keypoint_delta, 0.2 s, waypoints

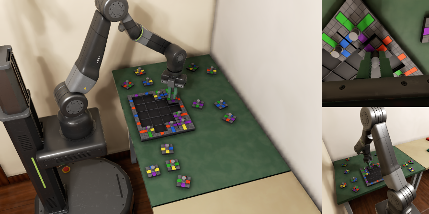R 57 1029 1168, -5 100 -9, 93 1 -36, 14. Base. Camera 1079, 0 69 73, 100 0 0

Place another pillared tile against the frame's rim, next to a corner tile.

R499510501504500497496500501 B500500500
